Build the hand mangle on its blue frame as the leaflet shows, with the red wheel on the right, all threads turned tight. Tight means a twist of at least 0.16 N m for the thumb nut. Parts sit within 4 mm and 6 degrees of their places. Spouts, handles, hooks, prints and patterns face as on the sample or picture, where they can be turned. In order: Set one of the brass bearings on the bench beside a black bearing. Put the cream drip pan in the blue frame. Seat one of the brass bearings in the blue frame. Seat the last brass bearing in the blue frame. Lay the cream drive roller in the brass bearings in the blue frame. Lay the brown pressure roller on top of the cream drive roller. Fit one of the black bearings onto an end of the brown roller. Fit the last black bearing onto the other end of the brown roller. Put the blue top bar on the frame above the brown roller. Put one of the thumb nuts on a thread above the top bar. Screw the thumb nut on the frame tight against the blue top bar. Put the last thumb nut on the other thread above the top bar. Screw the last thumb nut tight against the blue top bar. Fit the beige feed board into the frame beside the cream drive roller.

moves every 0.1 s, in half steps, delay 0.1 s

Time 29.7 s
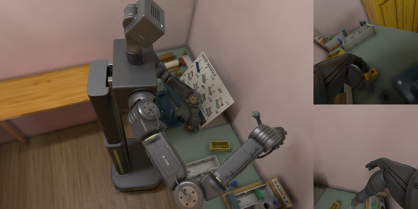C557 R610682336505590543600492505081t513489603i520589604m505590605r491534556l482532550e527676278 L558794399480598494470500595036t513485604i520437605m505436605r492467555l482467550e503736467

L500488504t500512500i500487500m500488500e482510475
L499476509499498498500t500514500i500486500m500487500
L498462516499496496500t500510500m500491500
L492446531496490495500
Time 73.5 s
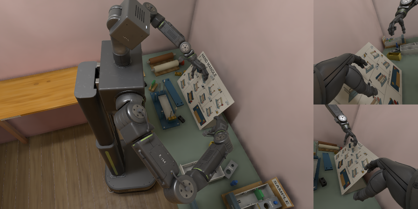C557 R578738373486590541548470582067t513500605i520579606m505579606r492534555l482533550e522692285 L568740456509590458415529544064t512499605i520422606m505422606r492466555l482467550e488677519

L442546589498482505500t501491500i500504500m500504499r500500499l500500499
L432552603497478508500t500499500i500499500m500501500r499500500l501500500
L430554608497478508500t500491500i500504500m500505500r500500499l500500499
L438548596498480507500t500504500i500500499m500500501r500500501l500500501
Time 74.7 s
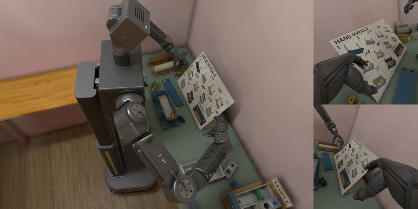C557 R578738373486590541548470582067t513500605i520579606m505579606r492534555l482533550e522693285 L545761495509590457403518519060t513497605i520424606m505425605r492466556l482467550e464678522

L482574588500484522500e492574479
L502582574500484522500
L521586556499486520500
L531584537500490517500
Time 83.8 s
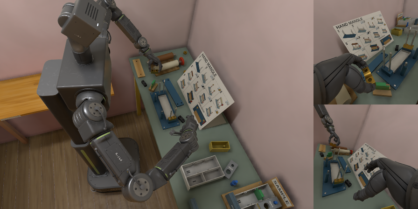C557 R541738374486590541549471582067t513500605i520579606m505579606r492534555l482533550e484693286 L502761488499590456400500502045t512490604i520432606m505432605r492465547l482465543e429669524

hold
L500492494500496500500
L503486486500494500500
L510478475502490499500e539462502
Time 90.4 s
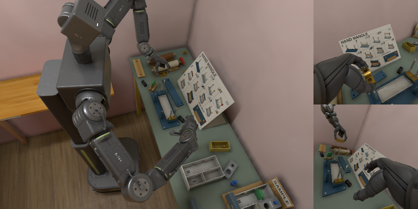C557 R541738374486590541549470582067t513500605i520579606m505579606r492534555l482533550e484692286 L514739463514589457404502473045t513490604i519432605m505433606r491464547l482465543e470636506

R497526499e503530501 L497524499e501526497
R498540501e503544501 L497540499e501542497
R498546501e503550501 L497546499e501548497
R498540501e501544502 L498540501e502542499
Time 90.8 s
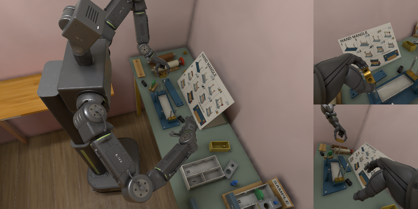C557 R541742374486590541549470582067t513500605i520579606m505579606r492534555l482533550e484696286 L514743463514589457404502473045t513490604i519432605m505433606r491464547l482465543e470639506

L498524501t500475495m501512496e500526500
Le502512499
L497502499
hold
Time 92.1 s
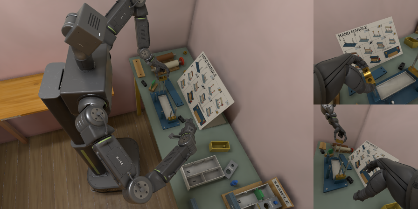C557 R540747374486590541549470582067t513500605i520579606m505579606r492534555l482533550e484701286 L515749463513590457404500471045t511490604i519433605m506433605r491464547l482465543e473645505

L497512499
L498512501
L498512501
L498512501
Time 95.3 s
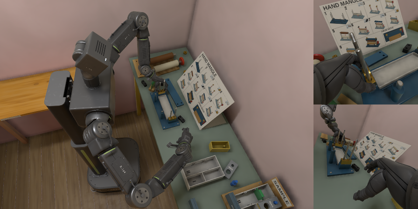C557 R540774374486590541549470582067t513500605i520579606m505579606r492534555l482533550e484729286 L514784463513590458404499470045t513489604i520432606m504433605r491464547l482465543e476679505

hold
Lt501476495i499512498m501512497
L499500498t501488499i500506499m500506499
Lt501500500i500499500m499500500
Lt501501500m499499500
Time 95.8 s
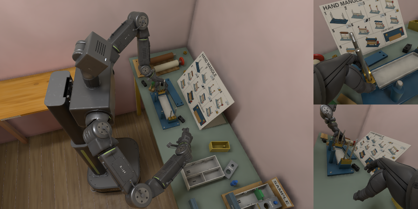C557 R540774374486590541549470582067t513500605i520579606m505579606r492534555l482533550e484729286 L514784463513590458404500470045t513490604i520432605m505432605r491464547l482465543e476679505

Lt501501500i500498500m500498500
Lt501501500i500498500m500498500
L498500501t500503500i500496500m500497500
Lt500509500i500491500m500492500r500500501l500501501
Lm501491500r500502505l500502504
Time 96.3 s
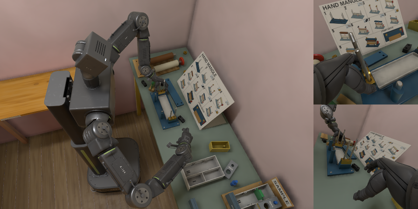C557 R540775374486590541549470582067t513500605i520579606m505579606r492534555l482533550e484729286 L515784463513590458404499470052t513493604i520428606m504429605r491464547l482465543e476679505

Lt500506500m501494500r500501504l500501503
Lr501503504l501501505
L498496501r501502503
L497490503t500499500l501500503
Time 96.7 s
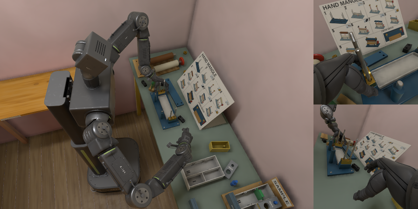C557 R540775374486590541549470582067t513500605i520579606m505579606r492534555l482533550e484729286 L514784463513590458405499470067t513501605i520421605m505422605r492466552l482467547e476679505

L495482510500498500500r500500502
L494472517l500500502
L492462531501496497500
L490454547502494495500r500499501
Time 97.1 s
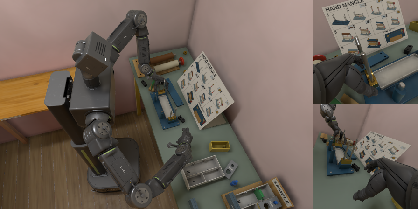C557 R540775374486590541549470582067t513500605i520579606m505579606r492534555l482533550e484729286 L514781465513590458405499470066t513500604i520421605m505422605r492467554l482467550e474677506

L489448562502490493500
L490446574503488492500
L491450576503488492500
L491458572503488492500
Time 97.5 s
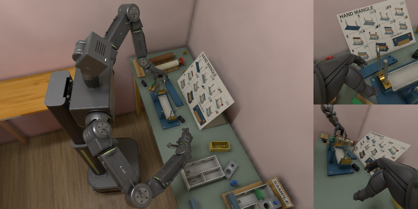C557 R540775374486590541549470582067t513500605i520579606m505579606r492534555l482533550e484729286 L513773475518590460407503465066t513500605i520421605m505422605r492466555l482467550e463670509

L492468559503488492500
L496476544
L496484529503494497500
hold
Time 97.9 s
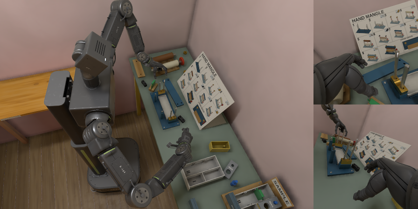C557 R540775374486590541549470582067t513500605i520579606m505579606r492534555l482533550e484729286 L513768484524590462409507460066t513500605i520421605m505422605r492466555l482467550e454666511

hold
hold
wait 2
R497490499e501492502 L498490501e500494500
R497478499e501480502 L498478501e500482500
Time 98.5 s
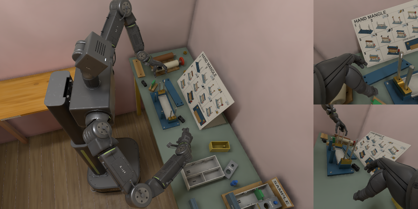C557 R540775374486590541549470582067t513500605i520579606m505579606r492534555l482533550e484729286 L513767485525590463409508459066t513500605i520421605m505422605r492466555l482467550e453665511

R497462499e501464502 L497462499e500464500
R497448499e503452501 L497448499e501450497
R497436499e502444499 L497436499e499438496
R499434498e503442501 L497434499e499436496
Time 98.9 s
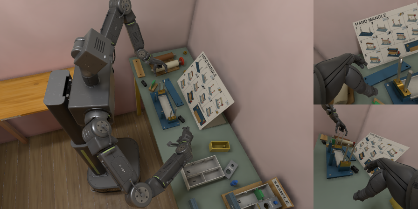C557 R540770374486590541549470582067t513500605i520579606m505579606r492534555l482533550e484724286 L513762486525590463409508459066t513500605i520421605m505422605r492466555l482467550e452660511

R500436500e503442501 L497436499e499440498
R498440501e503444501 L497440499e502442499
R498442501e501444502 L497442499e502444499
R497444499e501444502 L497442499e503446501
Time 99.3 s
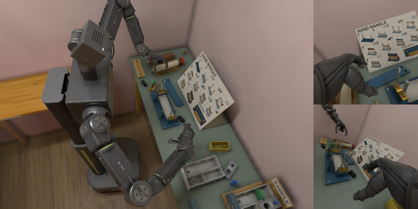C557 R541759374486590541549470582067t513500605i520579606m505579606r492534555l482533550e484715285 L512752486525590463409508459066t513500605i520421605m505422605r492466555l482467550e452650511

R497442499e501442502 L497440499e503444501
R497438499e501440502 L497438499e502440499
R497438499e503442501 L497438499e502442499
R497440499e503444501 L498442501e502444499
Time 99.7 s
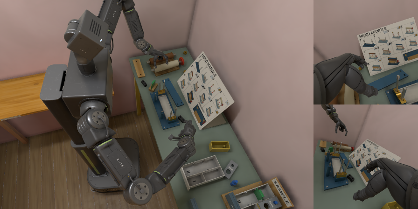C557 R540750374486590541549470582067t513500605i520579606m505579606r492534555l482533550e484705285 L512743485525590463409508459066t513500605i520421605m505422605r492466555l482467550e452640511

R497444499e501446502 L498444501e503448501
R498450501e501448504 L498450501e506452504
R498460501e501456504 L497460499e508462505
Re501472504 Le508478503
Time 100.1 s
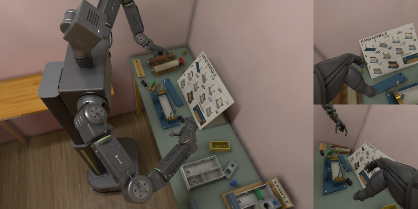C557 R540741374486590541549470582067t513500605i520579606m505579606r492534555l482533550e484696285 L513734486525590463409508459066t513500605i520421605m505422605r492466555l482467550e452632511

hold
hold
hold
hold
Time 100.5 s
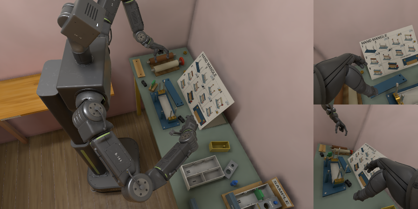C557 R541738374486590541549470582067t513500605i520579606m505579606r492534555l482533550e484693286 L513731486524590463409508459066t513500605i520421605m505422605r492466555l482467550e453629511

L499496498
L499498492496502500500
L498500479490508497500
L498502460486516497500e486526518
R497498499 L497502441481524494500e480540525
L495500425476530492500e472554532
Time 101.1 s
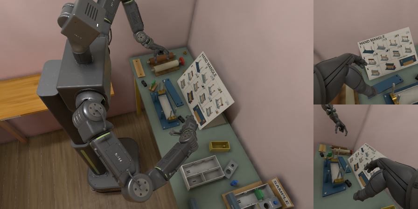C557 R541738374486590541549470582067t513500605i520579606m505579606r492534555l482533550e484693286 L513731483524588459408507462066t513500605i520421605m505422605r492466555l482467550e451631513

L493498413472538489500e461572538
L488494406472544487500e450588543
L485492405475546484500e439606542
L484492412480548480500e428620540
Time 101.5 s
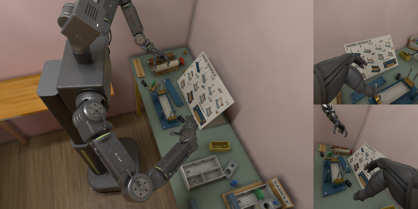C557 R541738374486590541549470582067t513500605i520579606m505579606r492534555l482533550e484693286 L512731469518580443403507479066t513500605i520421605m505422605r492466555l482467550e446640518

L486494424487546477500
L492500441498540473500
L501510463510528470500
L515520488523514470500e412666489
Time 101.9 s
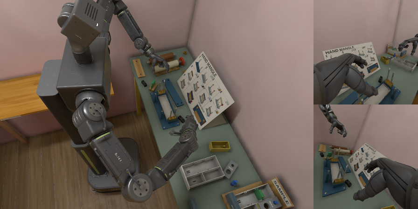C557 R540738374486590541549470582067t513500605i520579606m505579606r492534555l482533550e484693286 L509731456511573433402518503066t513500605i520421605m505422605r492466555l482467550e435660524

L528528517534498470500e413670469
L541532551541476472500e414668449
L551536588546456476500e418664431
L550538620548438480500e422660412
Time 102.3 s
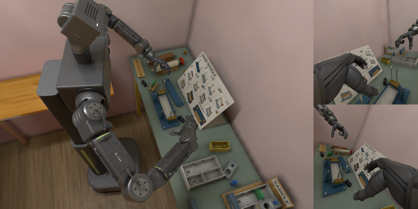C557 R540738374486590541549470582067t513500605i520579606m505579606r492534555l482533550e484693286 L514735457521580443406532510066t513500605i520421605m505422605r492466555l482467550e421686521

L539536648548420486500e429652397
L518536671546406491500e438640382
L491532683541396495500e445626373
L458530683535392497500e456612367
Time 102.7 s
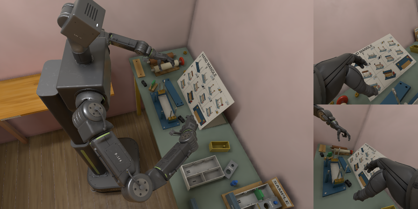C557 R540738374486590541549470582067t513500605i520579606m505579606r492534555l482533550e484693286 L522741479544587477410541484066t513500605i520421605m505422605r492466555l482467550e409709507

L428530675530390501500e464596366
L402530657527392505500e474580369
L384528634524398506500e483566376
L379526608520408507500e489552387
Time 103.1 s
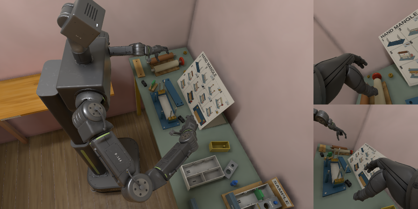C557 R540738374486590541549470582067t513500605i520579606m505579606r492534555l482533550e484693286 L516745506546587515428547449066t513500605i520421605m505422605r492466555l482467550e402725487

L381522582517420506500e494540400
L394516560515432507500e498530417
L412512540513448506500
L436508524510464505500
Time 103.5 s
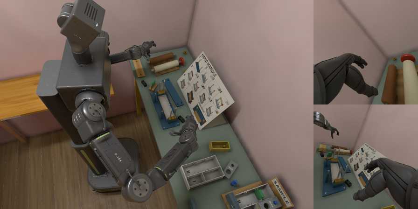C557 R540738374486590541549470582067t513500605i520579606m505579606r492534555l482533550e484693286 L494750525527586544462552423066t513500605i520421605m505422605r492466555l482467550e400732470

L460504513505478502500
hold
L493500503
hold
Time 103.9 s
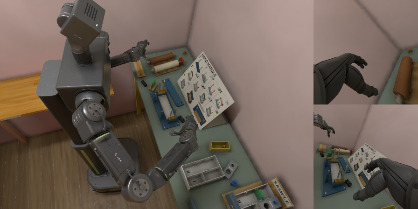C557 R540738374486590541549470582067t513500605i520579606m505579606r492534555l482533550e484693286 L486751529518584551473554420066t513500605i520421605m505422605r492466555l482467550e400733464

hold
hold
B503498496
B512494485
B525487470
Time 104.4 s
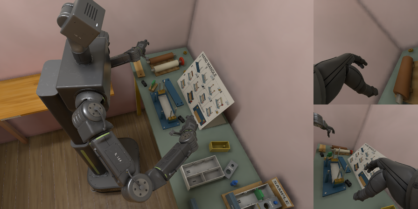C557 R541738373487590541549470582067t513500605i520579606m505579606r492534555l482533550e484693285 L487751529517584551474554420066t513500605i520421605m505422605r492466555l482467550e401733464

B537480456
B544475446
B547473442
B546473443
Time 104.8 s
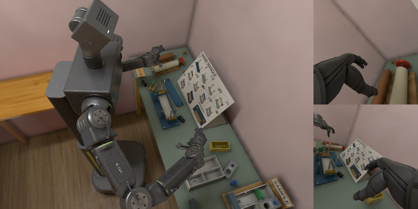C557 R552738352492590542559471575067t513500605i520579606m505579606r492534555l482533550e485693271 L518751512524584549464554424066t513500605i520421605m505422605r492466555l482467550e425734458

B541476449
B533482460
B521489474
L495500508500500500500 B509496489
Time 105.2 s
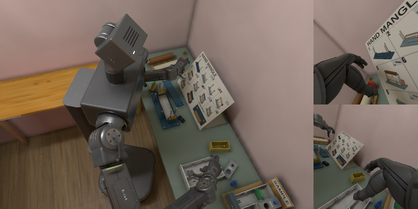C557 R563739323497590543569470566067t513500605i520579606m505579606r492534555l482533550e484692252 L552751487530584545453554430066t513500605i520421605m505422605r492466555l482467550e453733447

L495502510
hold
hold
hold
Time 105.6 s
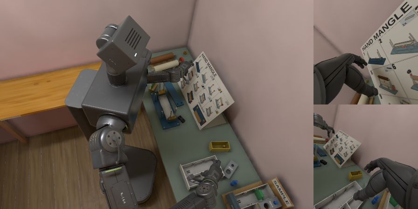C557 R563738318499590543571470564067t513500605i520579606m505579606r492534555l482533550e484692250 L558751483531584544451554431066t513500605i520421605m505422605r492466555l482467550e456733446

hold
hold
hold
hold
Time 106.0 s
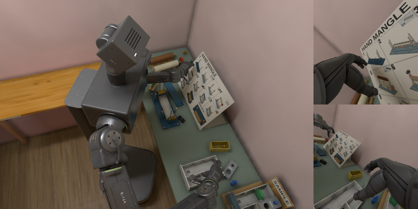C557 R564739317499590543571470564067t513500605i520579606m505579606r492534555l482533550e484693251 L559751482531584545451554432066t513500605i520421605m505422605r492466555l482467550e457734446

hold
hold
hold
L495502504500496500500
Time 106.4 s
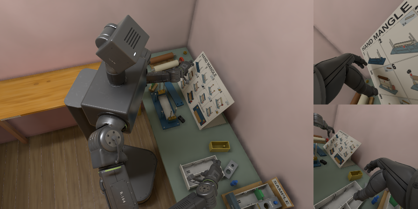C557 R564738318499590543571470564067t513500605i520579606m505579606r492534555l482533550e484693250 L558751482531584544451554432066t513500605i520421605m505422605r492466555l482467550e457734446

L491504510498492501500t500499500i500501500m500501500
L483508522496486500500
L478512532494478500500
L470518544489470500500
